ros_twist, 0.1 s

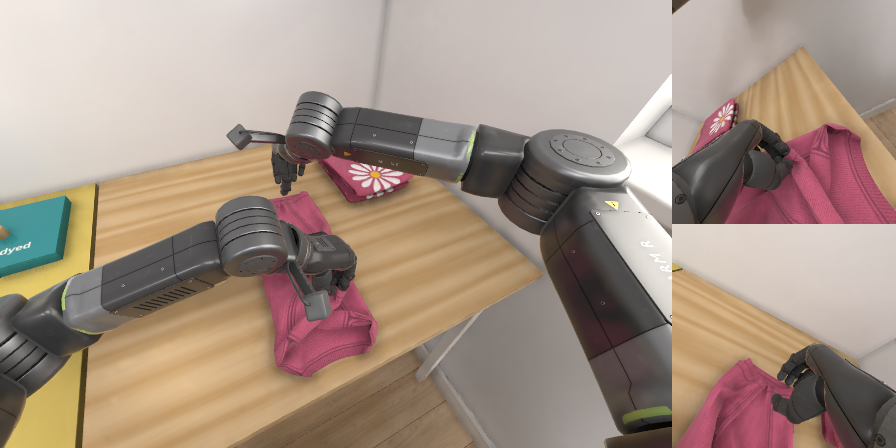R 649 -5 90, 4 14 -99, 99 13 6, 21, tips 15 30 123, 21 65 125, 4 66 125, -13 66 122, -27 67 109. L 421 -69 36, 0 0 -100, -45 89 0, 0, tips 17 -46 121, 22 -59 126, 5 -54 124, -12 -51 121, -27 -53 109. Base. Camera 163 -16 481, 67 -14 -73, -18 -98 3

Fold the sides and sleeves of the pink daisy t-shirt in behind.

right_twist: {linear: {x: -0.002, y: 0.025, z: -0.098}, angular: {x: -0.03, y: 0.16, z: 0.05}}
right_gripper: {position: 0.010}
right_thumb: {thumb_x: 0.013, thumb_y: 0.094, thumb_z: -0.035}
right_index: {index_x: 0.000, index_y: -0.052, index_z: -0.013}
right_middle: {middle_x: 0.000, middle_y: -0.029, middle_z: -0.015}
right_ring: {ring_x: 0.000, ring_y: 0.000, ring_z: 0.000}
right_little: {little_x: 0.000, little_y: 0.000, little_z: 0.000}
left_twist: {linear: {x: 0.000, y: 0.000, z: -0.011}, angular: {x: 0.00, y: 0.00, z: 0.00}}
left_gripper: {position: 0.000}
left_thumb: {thumb_x: 0.000, thumb_y: 0.000, thumb_z: 0.000}
left_index: {index_x: 0.000, index_y: 0.000, index_z: 0.000}
left_middle: {middle_x: 0.000, middle_y: 0.000, middle_z: 0.000}
left_ring: {ring_x: 0.000, ring_y: 0.000, ring_z: 0.000}
left_little: {little_x: 0.000, little_y: 0.000, little_z: 0.000}
cmd_vel: {linear: {x: 0.000, y: 0.000}, angular: {z: 0.00}}
